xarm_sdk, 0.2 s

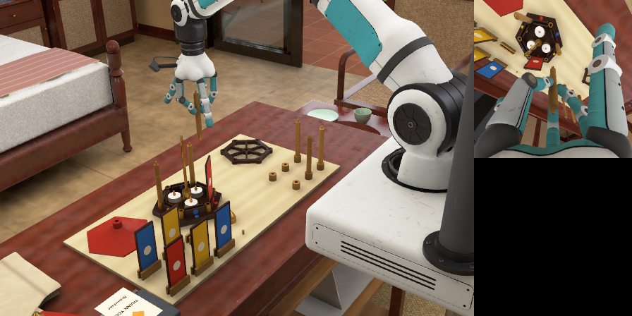R 692 -140 275, 0 -1 -100, -25 -97 1, 7, tips 0 -13 145, 97 -32 142, 7 9 146, -6 9 146, -96 -31 142. Base. Camera -240 844 875, 56 -67 -49, -78 -62 -4
arm.set_servo_cartesian([691.6, -139.8, 275.2, 179.5, 0.0, -14.2])
arm.set_gripper_position(38)
arm.move_thumb(0.0, -12.8, 145.4)
arm.move_index(96.7, -31.6, 142.1)
arm.move_middle(6.6, 9.2, 145.9)
arm.move_ring(-6.1, 8.5, 145.8)
arm.move_little(-95.9, -31.2, 142.5)
base.move(0.0, 0.0, 0.0)

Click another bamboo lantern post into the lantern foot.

arm.set_servo_cartesian([728.4, -105.9, 255.7, 180.0, -0.3, -13.7])
arm.set_gripper_position(19)
arm.move_thumb(0.0, 9.1, 130.5)
arm.move_index(100.7, -32.7, 139.7)
arm.move_middle(-6.2, -7.7, 131.1)
arm.move_ring(5.9, -8.4, 131.8)
arm.move_little(-95.7, -31.1, 142.6)
